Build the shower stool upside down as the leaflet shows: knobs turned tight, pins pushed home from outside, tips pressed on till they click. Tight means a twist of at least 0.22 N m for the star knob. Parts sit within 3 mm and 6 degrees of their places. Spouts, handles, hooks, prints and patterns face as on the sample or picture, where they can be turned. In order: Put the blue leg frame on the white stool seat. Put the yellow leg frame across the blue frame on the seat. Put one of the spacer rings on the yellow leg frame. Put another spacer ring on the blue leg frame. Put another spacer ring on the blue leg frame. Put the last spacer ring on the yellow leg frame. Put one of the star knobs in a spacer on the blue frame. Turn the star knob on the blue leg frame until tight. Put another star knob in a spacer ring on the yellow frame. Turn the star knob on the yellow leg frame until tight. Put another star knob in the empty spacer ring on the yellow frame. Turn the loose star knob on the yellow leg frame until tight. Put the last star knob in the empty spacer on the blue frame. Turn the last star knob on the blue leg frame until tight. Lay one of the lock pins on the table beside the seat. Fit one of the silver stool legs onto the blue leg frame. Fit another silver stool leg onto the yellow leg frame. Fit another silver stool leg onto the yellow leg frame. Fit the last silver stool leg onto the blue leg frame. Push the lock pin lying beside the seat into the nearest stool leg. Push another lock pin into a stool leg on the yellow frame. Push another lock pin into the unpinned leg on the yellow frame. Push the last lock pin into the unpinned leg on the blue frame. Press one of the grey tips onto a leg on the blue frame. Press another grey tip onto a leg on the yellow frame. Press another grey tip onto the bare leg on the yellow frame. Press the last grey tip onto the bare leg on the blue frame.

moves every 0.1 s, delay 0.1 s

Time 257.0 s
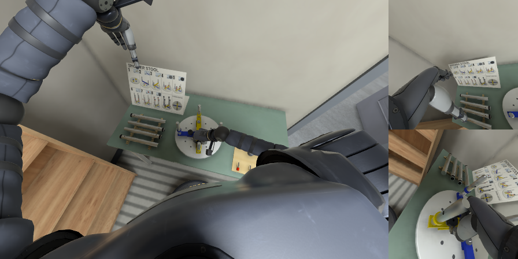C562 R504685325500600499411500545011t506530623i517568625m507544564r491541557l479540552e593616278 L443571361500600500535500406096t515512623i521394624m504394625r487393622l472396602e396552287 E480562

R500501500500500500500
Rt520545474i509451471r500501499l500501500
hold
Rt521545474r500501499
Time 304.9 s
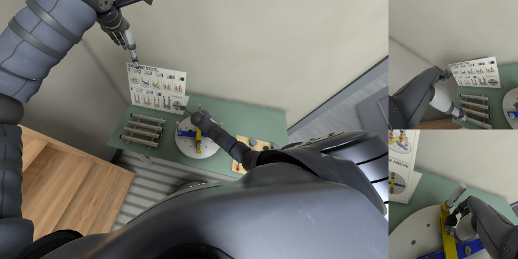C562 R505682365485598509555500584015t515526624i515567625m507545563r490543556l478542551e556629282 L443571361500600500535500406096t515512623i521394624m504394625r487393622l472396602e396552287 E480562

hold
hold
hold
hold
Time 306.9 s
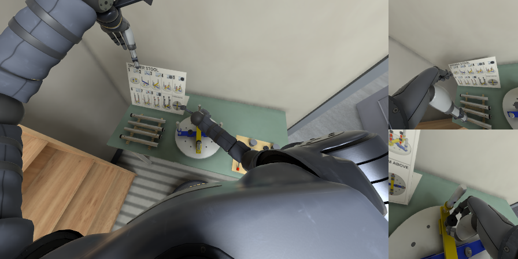C562 R505682365485598510555500584015t514526624i515567625m507545563r490543556l478542551e556628282 L443571361500600500535500406096t515512623i521394624m504394625r487393622l472396602e396552287 E480562

hold
hold
R500501500
R498499498
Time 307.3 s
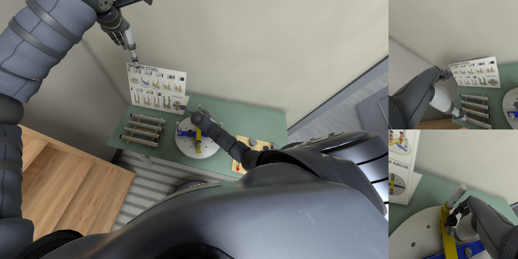C562 R505682366485598510555500584015t514526624i515567625m507545563r490543556l478542551e556629282 L443571361500600500535500406096t515512623i521394624m504394625r487393622l472396602e396552287 E480562

R497496497499500500500
R497497497
hold
hold
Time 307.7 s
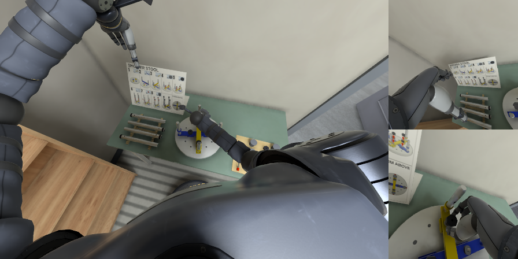C562 R504681364485599509555500584015t514526624i515567625m507545563r490543556l478542551e555629282 L443571361500600500535500406096t515512623i521394624m504394625r487393622l472396602e396552287 E480562

Rt504520495
hold
R500503500
R500505500e503498504
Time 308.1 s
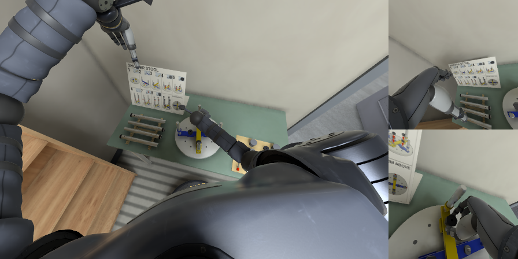C562 R504681364485599509555500584015t515526624i515567625m507545563r490543556l478542551e555629282 L443571361500600500535500406096t515512623i521394624m504394625r487393622l472396602e396552287 E480562

R500507500e504498505
R500507501
R500508500500499500500
R500501499500500500500
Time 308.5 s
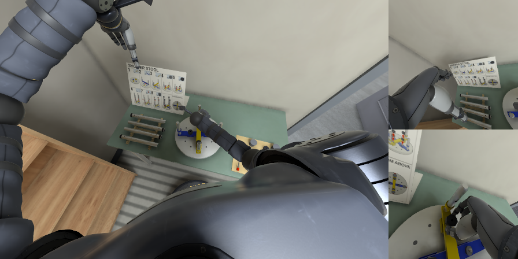C562 R504683365485598510554500584015t516526624i515567625m507545563r490543556l478542551e556628284 L443571362500600500535500406096t515512623i521394624m504394625r487393622l472396602e396552287 E480562

hold
hold
hold
Rt501520494
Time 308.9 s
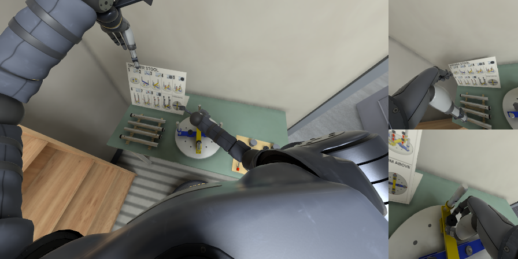C562 R504682365485598510555500584015t516526624i515567625m507545563r490543556l478542551e556628283 L443571361500600500535500406096t515512623i521394624m504394625r487393622l472396602e396552287 E480562

hold
R501500500
R502498499
R503497499500499500500
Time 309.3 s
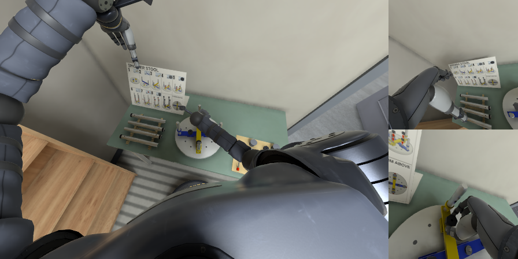C562 R504682364485598510555500584015t515526624i515567625m507545563r490543556l478542551e556628282 L443571361500600500535500406096t515512623i521394624m504394625r487393622l472396602e396552287 E480562

hold
hold
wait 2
R500502500
R500505500
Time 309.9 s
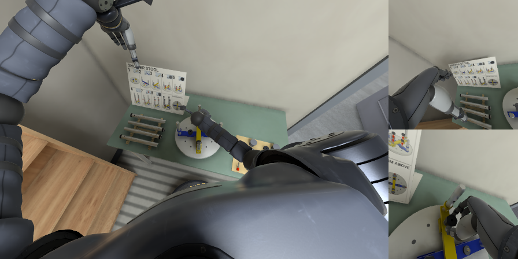C562 R505681364485598509554500584015t515526624i515567625m507545563r490543556l478542551e557628282 L443571361500600500535500406096t515512623i521394624m504394625r487393622l472396602e396552287 E480562

R500506499500501499500
R500507500
R500508500
R500501500
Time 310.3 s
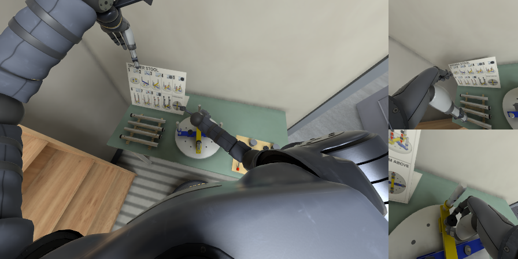C562 R505683365486599510555499584015t515526624i515567625m507545563r490543556l478542551e556628283 L443571362500600500535500406096t515512623i521394624m504394625r487393622l472396602e396552287 E480562

hold
hold
hold
hold
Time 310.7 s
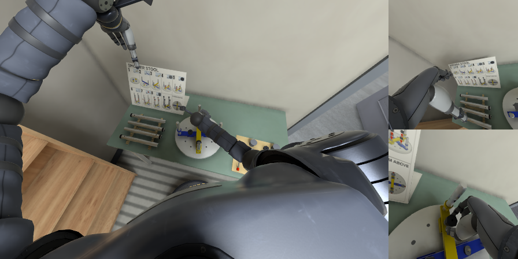C562 R505682364486599510555499584015t515526624i515567625m507545563r490543556l478542551e556628282 L443571361500600500535500406096t515512623i521394624m504394625r487393622l472396602e396552287 E480562

hold
R501499499499500501500
R501497498
R501497499500499501500
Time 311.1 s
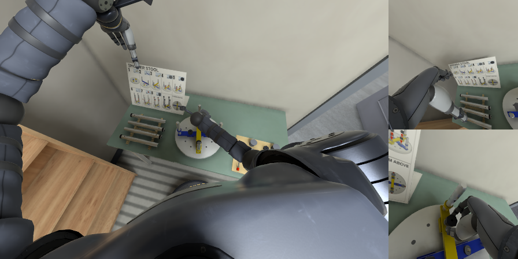C562 R505682364486599509555500584015t515526624i515567625m507545563r490543556l478542551e557628282 L443571361500600500535500406096t515512623i521394624m504394625r487393622l472396602e396552287 E480562

hold
hold
hold
R500501500
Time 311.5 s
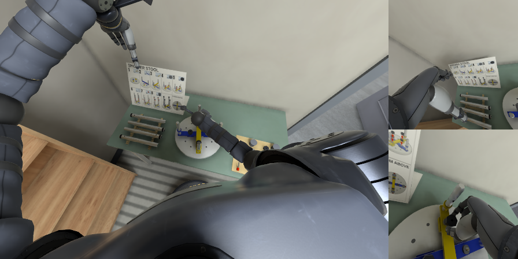C562 R505681364485598509554501584015t515526624i515567625m507545563r490543556l478542551e557628282 L443571361500600500535500406096t515512623i521394624m504394625r487393622l472396602e396552287 E480562

R501503500
R501505500500501500500
R501507500
R500507500
R500501500
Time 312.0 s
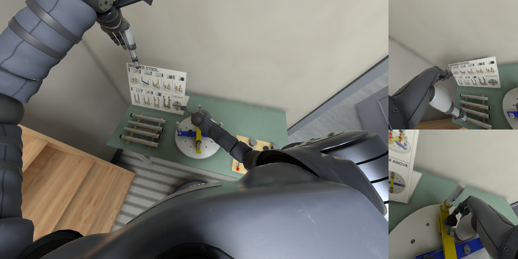C562 R505682364485598509555500584015t515526624i515567625m507545563r490543556l478542551e557628282 L443571361500600500535500406096t515512623i521394624m504394625r487393622l472396602e396552287 E480562

hold
hold
hold
hold
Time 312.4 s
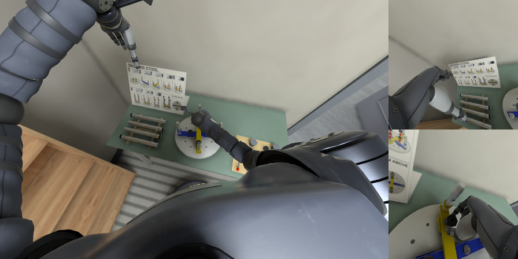C562 R505682364485598509555501584015t515526624i515567625m507545563r490543556l478542551e557628282 L443571361500600500535500406096t515512623i521394624m504394625r487393622l472396602e396552287 E480562

hold
R500498501
R501496502501500499500
R501497502
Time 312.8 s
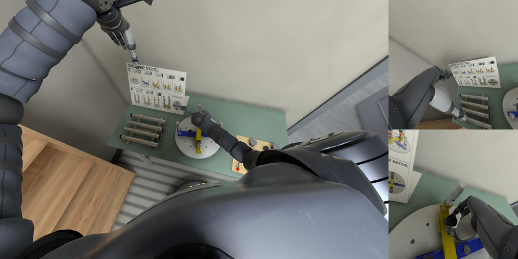C562 R505681364485598509555500584015t515526624i515567625m507545563r490543556l478542551e557628282 L443571361500600500535500406096t515512623i521394624m504394625r487393622l472396602e396552287 E480562

hold
R500500500
hold
R500501500
R500503500
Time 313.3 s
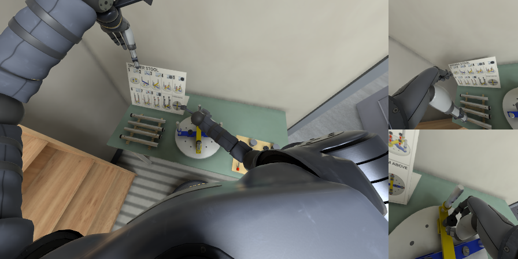C562 R506681365486598510555499584015t515526624i515567625m507545563r490543556l478542551e557628282 L443571361500600500535500406096t515512623i521394624m504394625r487393622l472396602e396552287 E480562

R501506500
R501507500499499500500
R500507499
R500507500
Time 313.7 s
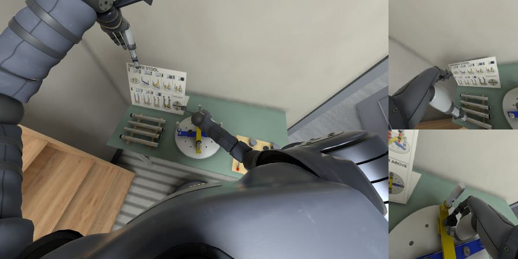C562 R506682365486599509554500584015t515526624i515567625m507545563r490543556l478542551e557628282 L443571361500600500535500406096t515512623i521394624m504394625r487393622l472396602e396552287 E480562

R500501500
hold
hold
hold
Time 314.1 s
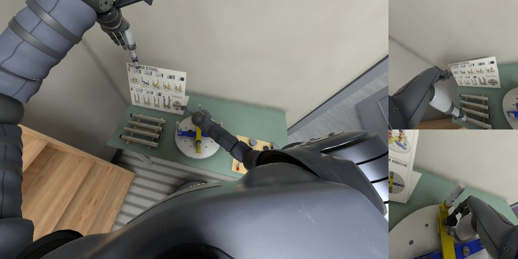C562 R506682365486599509554500584015t515526624i515567625m507545563r490543556l478542551e557628282 L443571361500600500535500406096t515512623i521394624m504394625r487393622l472396602e396552287 E480562

hold
hold
R498498501500501501500
R498495503
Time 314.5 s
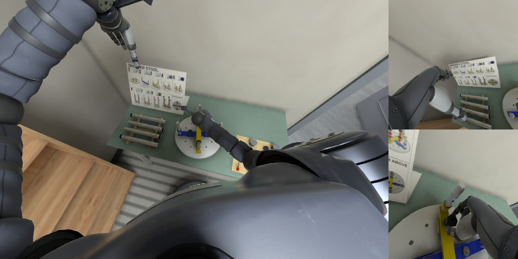C562 R506682365486599509554500584015t515526624i515567625m507545563r490543556l478542551e557628282 L443571361500600500535500406096t515512623i521394624m504394625r487393622l472396602e396552287 E480562

hold
hold
hold
R500502500501500500500
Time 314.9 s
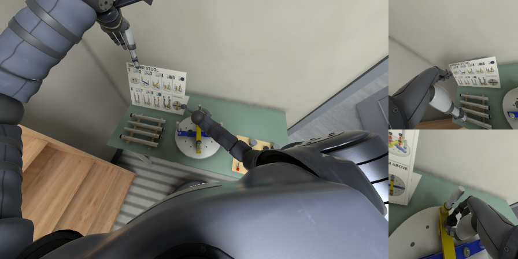C562 R505681365485598509555501584015t515526624i515567625m507545563r490543556l478542551e557628283 L443571361500600500535500406096t515512623i521394624m504394625r487393622l472396602e396552287 E480562

R500505500
R500507499
R500507499
R500498500
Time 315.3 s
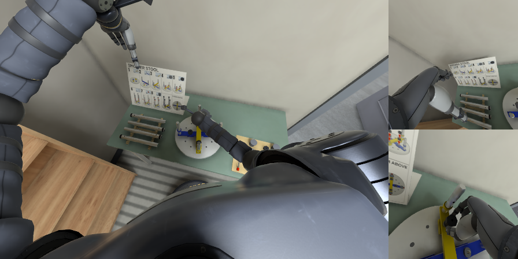C562 R506682365485598510555500584015t515526624i515567625m507545563r490543556l478542551e557628282 L443571361500600500535500406096t515512623i521394624m504394625r487393622l472396602e396552287 E480562

R500498500
hold
hold
hold
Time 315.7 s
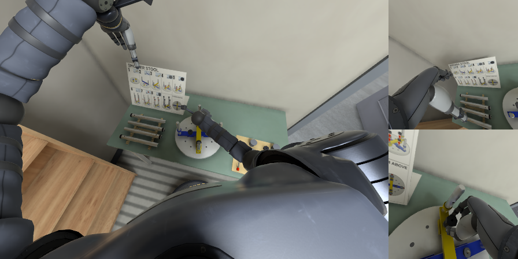C562 R506682365485598510555500584015t515526624i515567625m507545563r490543556l478542551e557628282 L443571361500600500535500406096t515512623i521394624m504394625r487393622l472396602e396552287 E480562

hold
R498498501
R498496502500500499500
hold
hold
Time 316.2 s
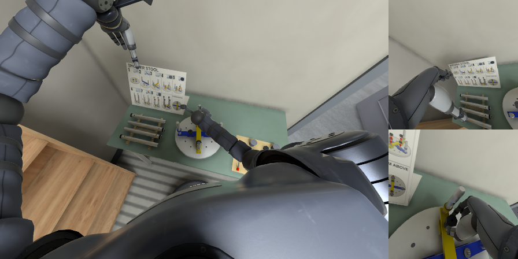C562 R505680366486598510554499584015t515526624i515567625m507545563r490543556l478542551e556628283 L443571361500600500535500406096t515512623i521394624m504394625r487393622l472396602e396552287 E480562

hold
hold
R500503500
R500505500
R500507500499500500500
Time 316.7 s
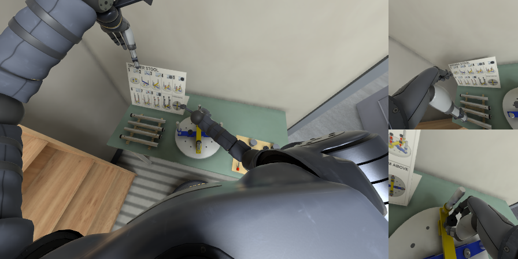C562 R505681366486598510555499584015t515526624i515567625m507545563r490543556l478542551e556628283 L443571361500600500535500406096t515512623i521394624m504394625r487393622l472396602e396552287 E480562

R500507499
R500507500
R501507499
hold
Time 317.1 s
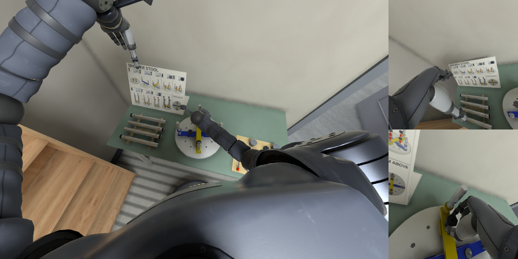C562 R505683366486598509555500584015t515526624i515567625m507545563r490543556l478542551e555628283 L443571362500600500535500406096t515512623i521394624m504394625r487393622l472396602e396552288 E480562

R500501500
hold
hold
hold
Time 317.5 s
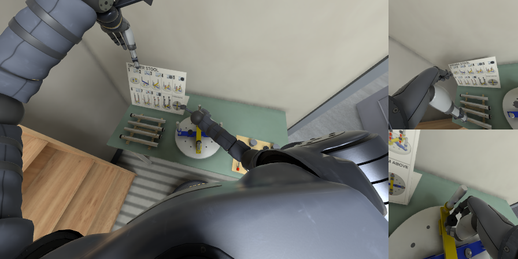C562 R505682366486599509555500584015t515526624i515567625m507545563r490543556l478542551e555628283 L443571361500600500535500406096t515512623i521394624m504394625r487393622l472396602e396552287 E480562

hold
hold
R499499500
R498496500501500501500
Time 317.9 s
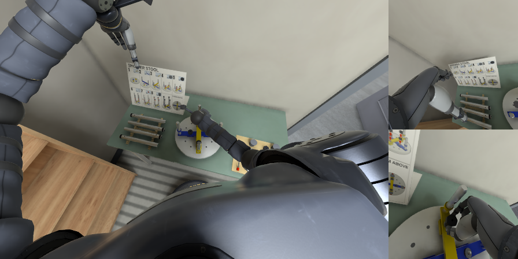C562 R505682366486599509555500584015t515526624i515567625m507545563r490543556l478542551e555628283 L443571361500600500535500406096t515512623i521394624m504394625r487393622l472396602e396552287 E480562

R498496500
hold
hold
hold
R500502500
